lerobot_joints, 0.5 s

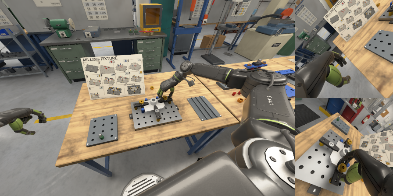R joints 87 65 -99 83 125 -62 -71, 482 -326 92, 0 -1 -100, 24 97 -1, 34, tips 15 22 125, 24 71 125, 7 71 125, -10 40 66, -22 39 59. L joints 95 75 -97 106 87 -52 7, 490 332 161, -1 0 -100, -90 43 1, 39, tips 15 -20 124, 24 -74 125, 6 -74 125, -10 -40 66, -21 -39 59. Torso joints 462. Base. Head -23 46. Camera 97 -32 572, 64 -27 -72, -39 -92 0
{"right_j1.pos": 86.9, "right_j2.pos": 65.1, "right_j3.pos": -98.9, "right_j4.pos": 83.1, "right_j5.pos": 124.9, "right_j6.pos": -61.8, "right_j7.pos": -70.5, "right_grip.pos": 36, "right_thumb_x.pos": 14.9, "right_thumb_y.pos": 21.8, "right_thumb_z.pos": 124.7, "right_index_x.pos": 24.3, "right_index_y.pos": 70.8, "right_index_z.pos": 125.4, "right_middle_x.pos": 6.7, "right_middle_y.pos": 70.9, "right_middle_z.pos": 125.2, "right_ring_x.pos": -9.8, "right_ring_y.pos": 40.1, "right_ring_z.pos": 65.6, "right_little_x.pos": -21.5, "right_little_y.pos": 39.3, "right_little_z.pos": 59.2, "left_j1.pos": 95.5, "left_j2.pos": 75.5, "left_j3.pos": -96.9, "left_j4.pos": 105.9, "left_j5.pos": 87.2, "left_j6.pos": -51.6, "left_j7.pos": 6.6, "left_grip.pos": 41, "left_thumb_x.pos": 15.5, "left_thumb_y.pos": -19.7, "left_thumb_z.pos": 124.1, "left_index_x.pos": 23.7, "left_index_y.pos": -74.1, "left_index_z.pos": 124.9, "left_middle_x.pos": 6.4, "left_middle_y.pos": -74.1, "left_middle_z.pos": 125.0, "left_ring_x.pos": -9.6, "left_ring_y.pos": -40.3, "left_ring_z.pos": 66.1, "left_little_x.pos": -21.4, "left_little_y.pos": -39.1, "left_little_z.pos": 59.2, "t1.pos": 462.1, "forward.pos": 0.0, "left.pos": 0.0, "turn_left.pos": 0.0, "pan.pos": -23.0, "tilt.pos": 46.1}

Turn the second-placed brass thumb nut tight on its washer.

{"right_j1.pos": 86.6, "right_j2.pos": 46.5, "right_j3.pos": -98.3, "right_j4.pos": 59.4, "right_j5.pos": 125.3, "right_j6.pos": -97.4, "right_j7.pos": -119.0, "right_grip.pos": 36, "right_thumb_x.pos": 14.8, "right_thumb_y.pos": 21.7, "right_thumb_z.pos": 124.7, "right_index_x.pos": 24.3, "right_index_y.pos": 70.3, "right_index_z.pos": 125.5, "right_middle_x.pos": 6.7, "right_middle_y.pos": 70.9, "right_middle_z.pos": 125.2, "right_ring_x.pos": -9.8, "right_ring_y.pos": 40.2, "right_ring_z.pos": 65.7, "right_little_x.pos": -21.3, "right_little_y.pos": 39.3, "right_little_z.pos": 59.2, "left_j1.pos": 95.7, "left_j2.pos": 75.7, "left_j3.pos": -96.8, "left_j4.pos": 106.2, "left_j5.pos": 87.3, "left_j6.pos": -51.9, "left_j7.pos": 6.6, "left_grip.pos": 41, "left_thumb_x.pos": 15.3, "left_thumb_y.pos": -19.8, "left_thumb_z.pos": 124.1, "left_index_x.pos": 23.7, "left_index_y.pos": -74.1, "left_index_z.pos": 124.8, "left_middle_x.pos": 5.7, "left_middle_y.pos": -74.5, "left_middle_z.pos": 124.8, "left_ring_x.pos": -9.6, "left_ring_y.pos": -40.3, "left_ring_z.pos": 66.1, "left_little_x.pos": -21.0, "left_little_y.pos": -39.0, "left_little_z.pos": 58.8, "t1.pos": 460.4, "forward.pos": 0.0, "left.pos": 0.0, "turn_left.pos": 0.0, "pan.pos": -22.9, "tilt.pos": 46.1}
